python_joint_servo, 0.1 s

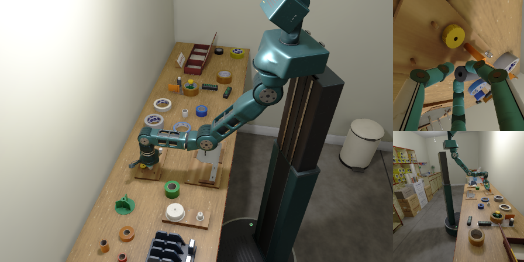R joints 24 32 60 2 -92 81, 493 -272 62, -15 -59 -79, -20 -77 61, 23, tips 0 -17 155, 19 11 157, -19 11 157. Torso joints 811. Base. Camera 620 936 1290, -21 -72 -66, -96 27 1
arm.servo_j([0.412, 0.554, 1.053, 0.041, -1.611, 1.414])
arm.gripper.move(0.023)
arm.move_thumb(0.000, -0.017, 0.155)
arm.move_index(0.019, 0.011, 0.157)
arm.move_middle(-0.019, 0.011, 0.157)
torso.move(0.811)
base.move(0.000, 0.000, 0.000)

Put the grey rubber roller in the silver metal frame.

arm.servo_j([0.417, 0.544, 1.096, 0.051, -1.632, 1.418])
arm.gripper.move(0.008)
arm.move_index(0.011, 0.006, 0.154)
arm.move_middle(-0.011, 0.006, 0.154)
